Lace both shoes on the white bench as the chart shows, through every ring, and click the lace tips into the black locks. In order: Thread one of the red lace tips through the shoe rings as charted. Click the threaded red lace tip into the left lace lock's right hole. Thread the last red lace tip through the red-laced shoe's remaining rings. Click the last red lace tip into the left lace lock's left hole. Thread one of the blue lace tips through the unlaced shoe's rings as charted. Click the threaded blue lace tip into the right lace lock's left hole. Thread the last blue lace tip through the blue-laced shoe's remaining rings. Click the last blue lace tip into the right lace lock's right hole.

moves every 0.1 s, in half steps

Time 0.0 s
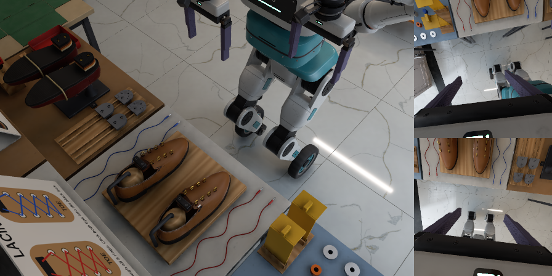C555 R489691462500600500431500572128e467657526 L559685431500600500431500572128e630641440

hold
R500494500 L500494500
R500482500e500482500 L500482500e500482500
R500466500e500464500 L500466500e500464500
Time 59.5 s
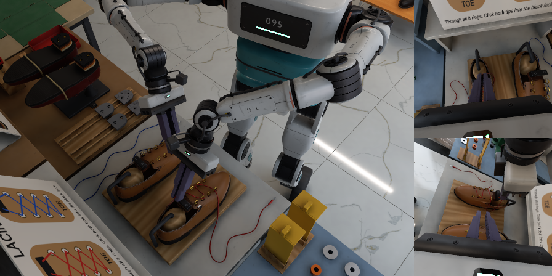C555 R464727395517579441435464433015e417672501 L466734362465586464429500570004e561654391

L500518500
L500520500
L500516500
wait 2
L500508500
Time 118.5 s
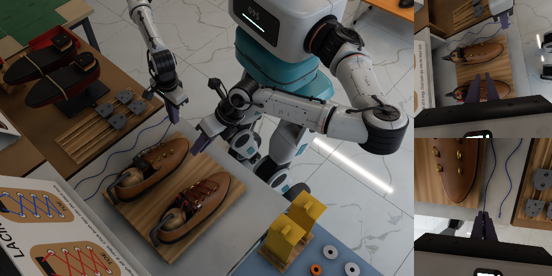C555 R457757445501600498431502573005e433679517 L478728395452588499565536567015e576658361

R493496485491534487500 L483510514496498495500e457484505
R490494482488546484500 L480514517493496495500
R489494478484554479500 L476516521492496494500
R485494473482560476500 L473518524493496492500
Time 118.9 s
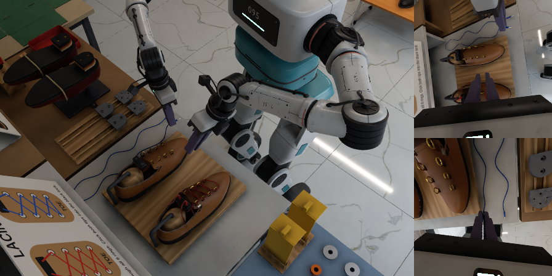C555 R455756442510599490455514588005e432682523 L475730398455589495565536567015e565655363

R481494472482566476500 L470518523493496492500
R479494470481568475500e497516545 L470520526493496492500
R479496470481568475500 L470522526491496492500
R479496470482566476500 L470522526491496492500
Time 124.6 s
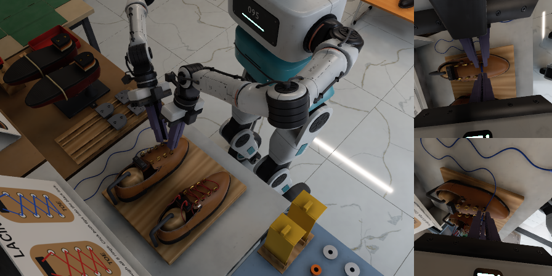C555 R452744416518578440565536566013e432689532 L459743410467593482565536567002e534656375

R518492484 L512492495522512523500e582516451
R509496489501502502500 L506498498517510517500
R506498495504502505500 L503500497515508514500
R504498499505502506500 L500500497513508512500
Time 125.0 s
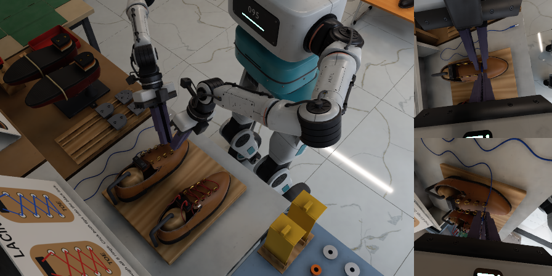C555 R455743414516579441566536566013e432688528 L461742409454589498565535567002e549660366

R503500497504502505500 L502500499509506511500
R502500499503502503500
L500500500501500502500
hold
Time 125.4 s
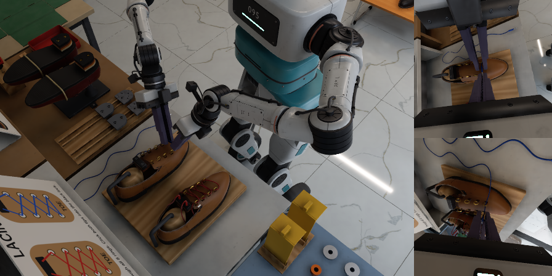C555 R455743414513581443565537566013e432687526 L461742409449586504565536567002e553662364

hold
hold
R500500500500500500488
hold
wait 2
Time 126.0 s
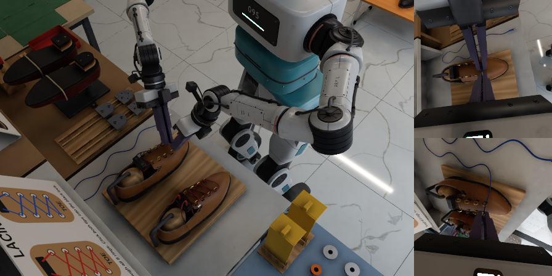C555 R455743414513581443565536566005e432687526 L461742408449586504565536567002e553662364

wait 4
L500500500500500500514
L500500500500500500513
hold
hold
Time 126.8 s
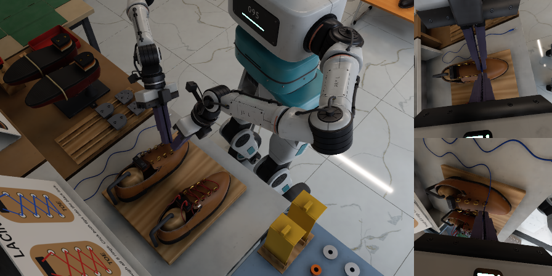C555 R455743414513581443565536566005e432687526 L461742408449586504565536567008e553662364

hold
hold
L506502495
L517502483
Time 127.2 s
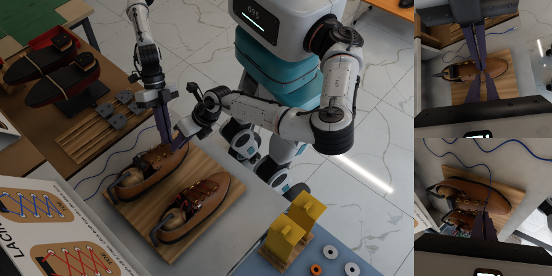C555 R455743414513581443565536566005e432687526 L462742408449586504565536567015e554662364

R500500500503500500500 L519500479501502502500
R497500500507504505500 L510500484503502503500
R493500498511506509500 L501502492505502506500
R490498495513508515500 L493502492509504508500
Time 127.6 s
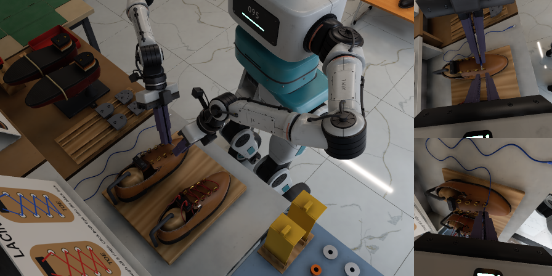C555 R454743413509584446566535566005e433685523 L464743405447585506565536567015e560664362

R488498495517510520500 L491502489512506511500
R486498496522512523500 L490502488512506514500
R483496496524512524500 L488504489510508512500
R482496497524514524500 L486504491512508511500
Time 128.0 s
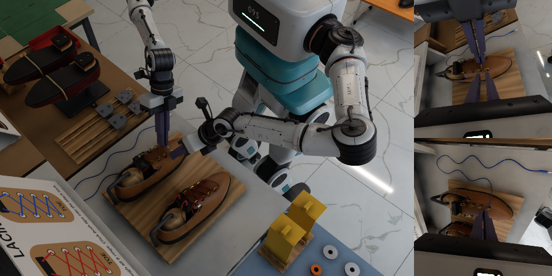C555 R451742412488592462566536566005e435678511 L461743402440578518566536566015e566668361

R485496497522514523500 L486504491512506511500
R487496498521510521500e528468441 L488504489509504511500
R489496496517508517500 L489508491505502506500
R492500497512508514500 L489512491503500503500
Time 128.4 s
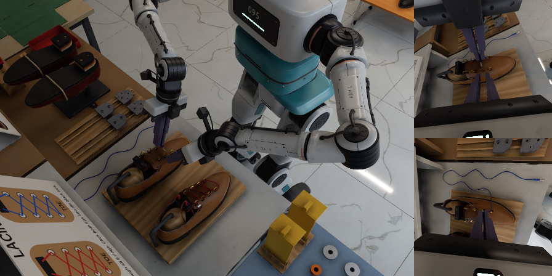C555 R448741412472593477566536566005e441672498 L458745400436573524566535567015e569671360

R495508497510506512500 L487516498
R499512496508504509500 L489520499e483502502
R499510496505502506500 L491516502
R499506498 L496508501
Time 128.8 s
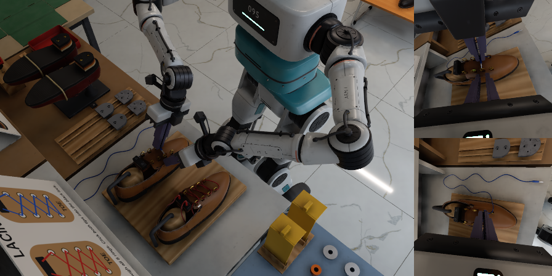C555 R447744411466593483565536567005e445671492 L456748400436573524565535567015e566672360

hold
hold
R503502495497500497500 L498500501
R508506491496498495500 L497502503
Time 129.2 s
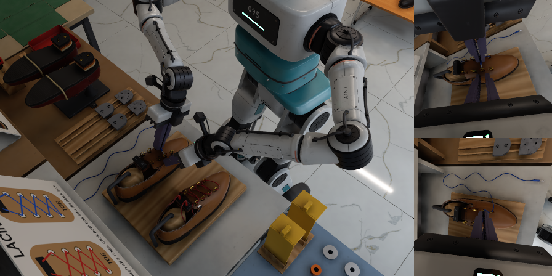C555 R448744410467593483566536566005e445672492 L456749400436573524565535567015e565672360

R508510488495498494500 L495502504
R509508486493496492500 L494502502
R508508488493496492500 L496502501
R508508488492496494500 L497502503
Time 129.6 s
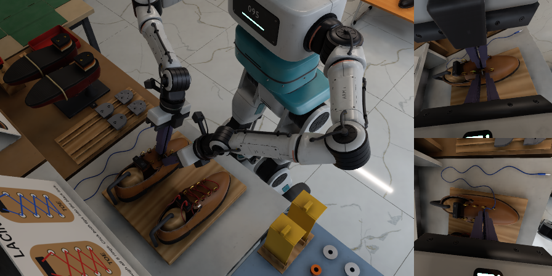C555 R450746407472593477566536566005e444674493 L455749401436573524565535567015e564672361

R505504493
hold
hold
hold
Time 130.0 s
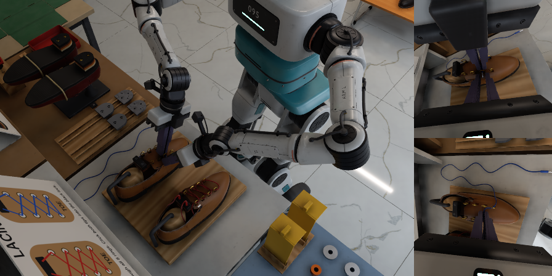C555 R450746407473593475566536566005e444675494 L455749401436573524565535567015e564672361

hold
hold
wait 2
L500500500498502501485
hold
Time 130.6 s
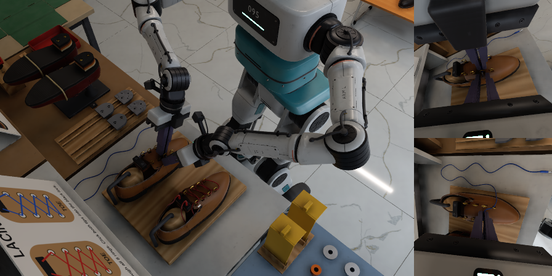C555 R450746407473593475566536566005e443675494 L455749401436573524566536566015e564672361

L500500500500500500500
L500500500
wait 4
R500500500500500500514
R500500500500500500508
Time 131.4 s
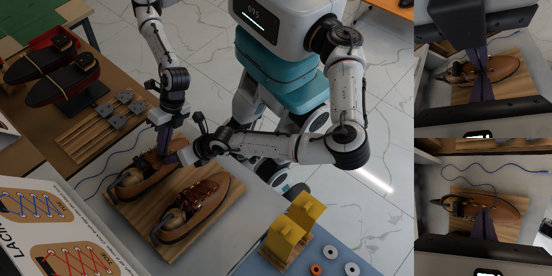C555 R450746407473593475566536566005e443675494 L455749401436573524566536566002e564672361

hold
hold
R501496502497498497500 L502502499
R501488504491494489500 L506502492497498497500
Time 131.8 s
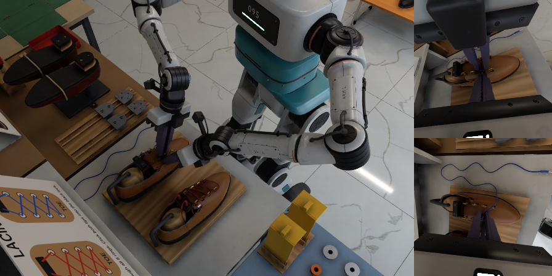C555 R450746407474593475565536566013e443675495 L455749401436573524566536566002e564672361

R504486505486492483500 L512504487492496491500
R508488501483490480500 L515502484487494485500
R515490493480488480500 L518500484483490483500
R524492482479488479500 L521498482480488480500
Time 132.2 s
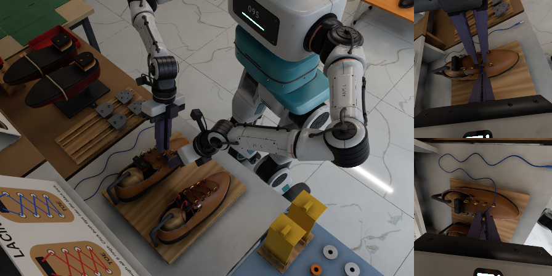C555 R452743407489592461565536567013e438678505 L458750397442580514566536566002e563669361

R530496474478488477500 L521494482479488479500
R529502469478488477500e494530524 L519490486479490479500e462464514
R522510473479488479500 L516488491479488479500
R510522478480490480500 L515486493479488476500
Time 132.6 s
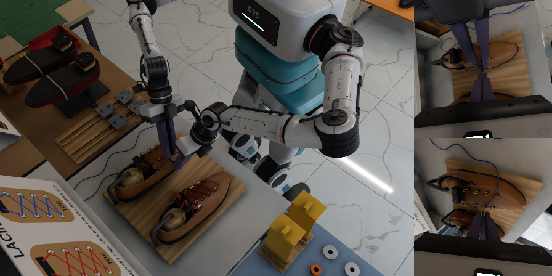C555 R458743401506585448565536567013e436685510 L462748394453588498566536566002e555662363

R501524483484492485500 L510486496482490479500
R499514493492496491500 L504492499
R500504497
R502500499 L502500499500500500500
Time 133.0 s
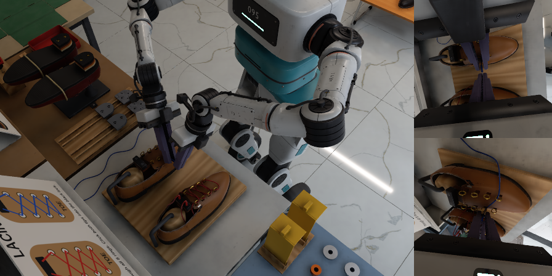C555 R458747399517579441566535567013e436691513 L464746394464592486566536566002e549659366

hold
hold
R498500501500500500488
R500500500
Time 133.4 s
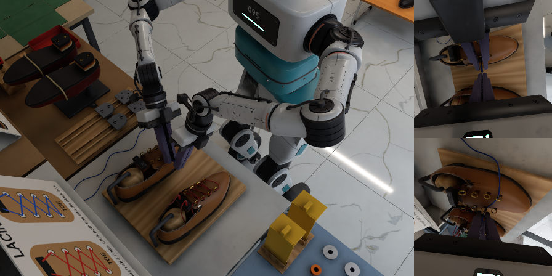C555 R458747399517579441566536567013e436691513 L464746393464592486566536566002e549659366

hold
hold
hold
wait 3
L500500500500500500515
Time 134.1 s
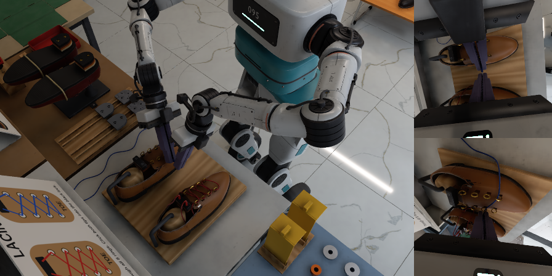C555 R458747398517579441566536566005e436691513 L464746394464592486566536566002e549659366

L500500500500500500513
hold
hold
hold
hold
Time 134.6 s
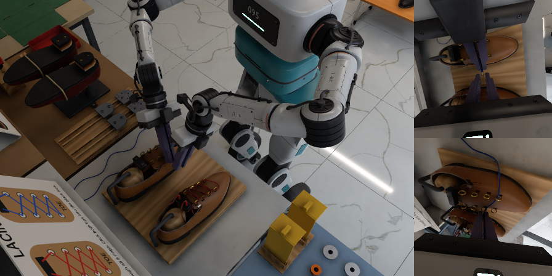C555 R458747399517579441566535567005e436691513 L464746394464592486566536566015e549659366

R500492503503502503500 L504494499
R499480511505504506500 L514480498497498497500
R496474517507504508500 L517470498495498497500
R487478519 L507476502495498497500
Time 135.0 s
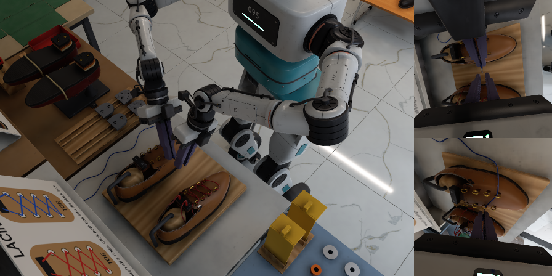C555 R458743401513581443566536566005e436688513 L466742393465592484566536566015e551656366

R476486521 L487484506496498495500
R460490524 L465490515
R447492527 L452492521499498498500e447490527
R443496529499498498500 L444494524497498497500
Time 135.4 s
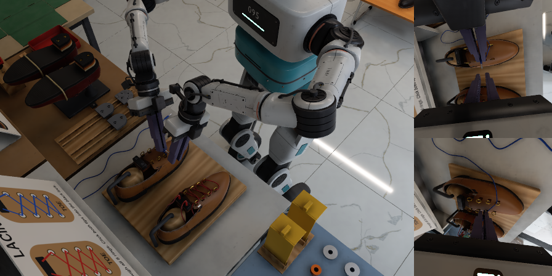C555 R450740406512582444566536566005e434686519 L460739396468593482565536567015e543654370

R444496527496498495500 L444494527
R450498522496498495500e495502531 L453498528497498497500
R461504516492496491500 L464500523491496492500
R471512509483492483500 L476498518484492485500
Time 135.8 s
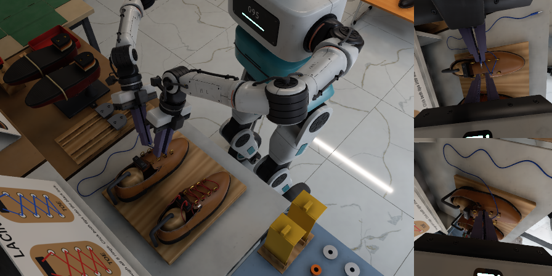C555 R439740411518579441566535566005e433688526 L450739402472593477566536566015e529654379

R477524507478488477500 L485498516479488479500
R481530503475488477500 L489500512476486476500
R487530498479490481500 L491502508480490480500
R493526492489494491500 L491508505489496491500
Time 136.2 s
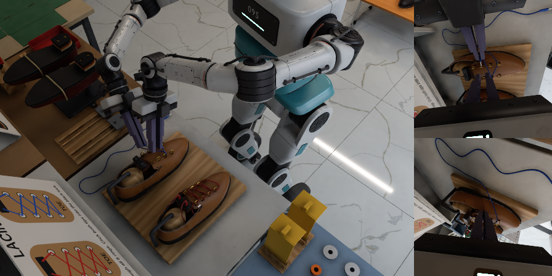C555 R435746412535563431566536566005e436701529 L447738405490592461566535567015e515654394

R501520492 L493512501496498498500
hold
hold
hold
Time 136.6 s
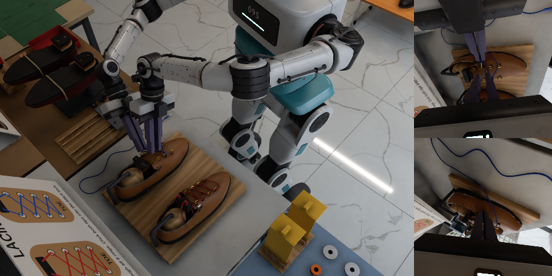C555 R435749411536562431566536566005e437702528 L446740405492591459565536567015e513656396

hold
hold
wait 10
R505498496 L499504498
R508494493 L496508498
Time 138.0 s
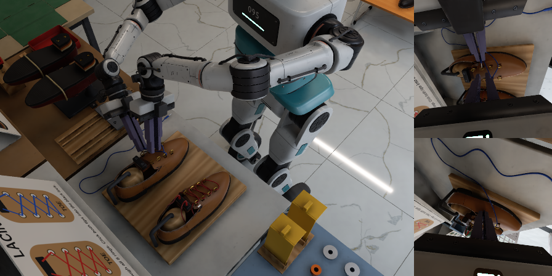C555 R435748410536562431566536566005e436702528 L446740405491591459565536567015e513656396

R511492491 L494512500
R511492491 L494512500
R509494492 L496510498
R509496495 L496506498
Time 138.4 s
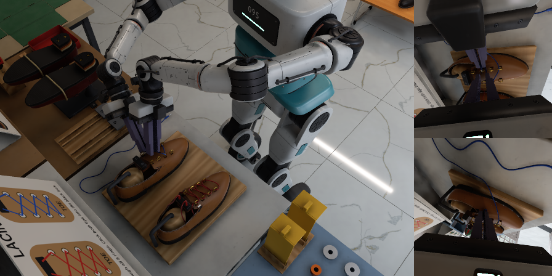C555 R437747409536562431566536566005e436702527 L445743404491591459565536567015e512658396

R507498496 L497504500
hold
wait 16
L500500500500500500485
hold
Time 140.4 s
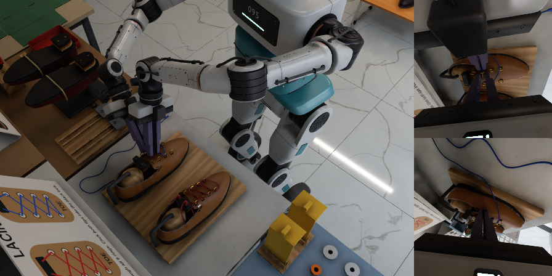C555 R438747408536562431566536566005e436702527 L444743404491591459565536566015e512658397

hold
hold
hold
hold
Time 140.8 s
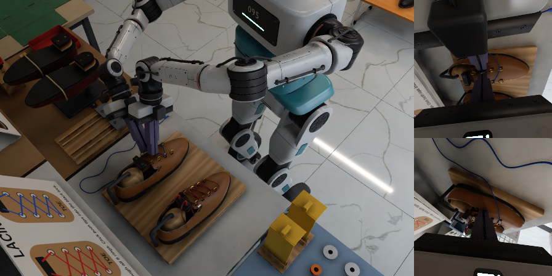C555 R438747408536562431566536566005e436702527 L444743404491591459565536566002e512658397

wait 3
R502498499499500498514
R502498499499500498508
hold
hold
L502500499
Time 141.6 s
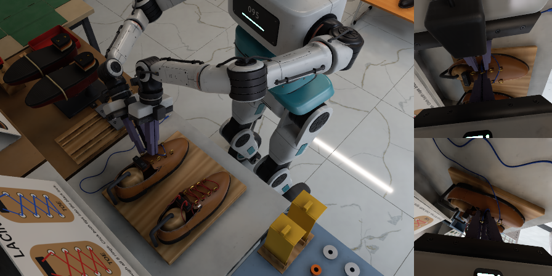C555 R438746408537562430566536566018e436702527 L444743404491591459565536566002e512658397

hold
R498498501499500498500 L503498497499500498500
R497490505497498497500 L510492494497498497500
R499484508496498495500 L516488491497498497500e504486499
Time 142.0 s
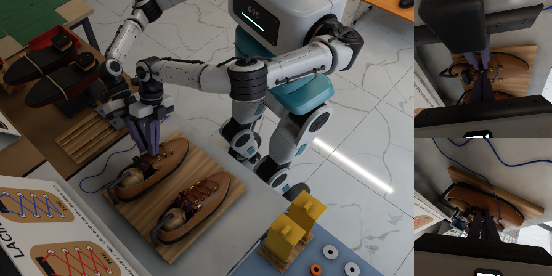C555 R438746408538561430566536566013e436702527 L445743404492591459566536566002e512658396

R508480503496498495500 L519488489497498497500e507484496
R517480496501500502500 L518490487500500500500
R522480489508504509500e489468496 L518490487508504506500
R527482485513508515500 L516488488515508514500
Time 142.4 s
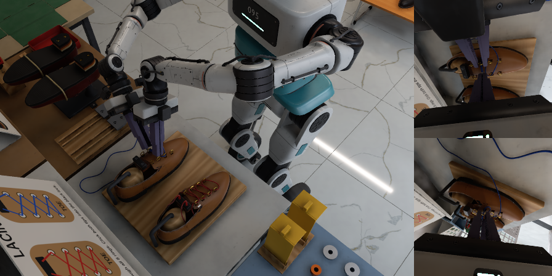C555 R441741408537562431566536566013e435699528 L449740401491591460566536566002e517654392

R527486482517508517500 L516488491517510517500
R521492484517508517500 L512490492516508515500
R511500491517510517500 L506494498513506512500
R502504496516510515500 L503498500511506509500
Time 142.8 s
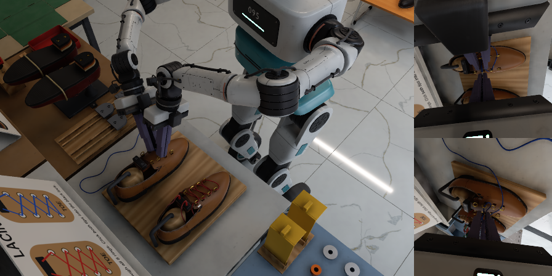C555 R446739405523574437566536566013e433690522 L452738399478593471565536567002e528653381

R499502496514508517500 L502500499508504509500
R500502497510506512500 L503500497505502506500
L502500499503502503500
hold
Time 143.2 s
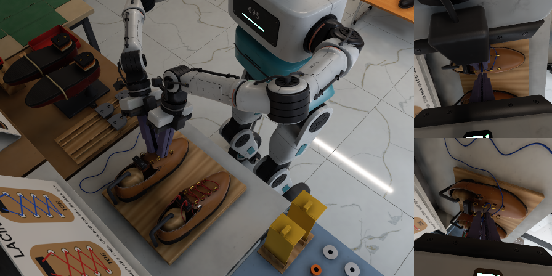C555 R446740404514581442566536566013e434685518 L452738399473593476565536566002e532653377

hold
hold
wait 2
R502500499
hold
